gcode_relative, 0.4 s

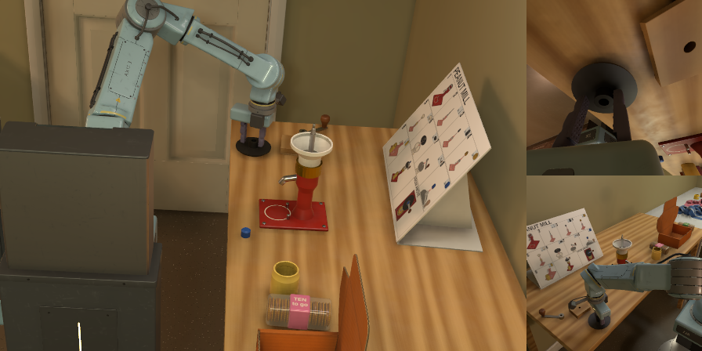R 423 -346 26, -1 0 -100, -34 -94 0, 37. Camera -1380 -253 1064, 84 -5 -53, -1 -100 7

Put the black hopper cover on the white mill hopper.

G91 G1 X0.7 Y1.5 Z-2.0
